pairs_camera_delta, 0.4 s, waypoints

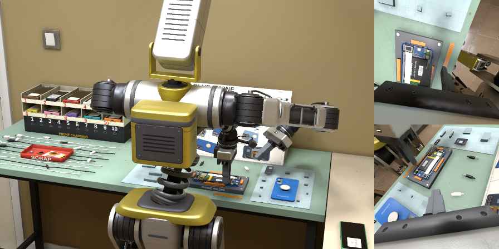R 267 119 2005, -72 69 -5, -37 -32 87, 0. L 137 187 1879, -1 94 35, -28 33 -90, 22. Base. Camera 871, 1 -94 -34

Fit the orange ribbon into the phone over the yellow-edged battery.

R: position x=+0 y=+0 z=+0 | L: position x=+4 y=+16 z=-27 rotation rx=-0.5 ry=+0.4 rz=+0.3 | base forward=+0 left=+0 turn_left=+0.0
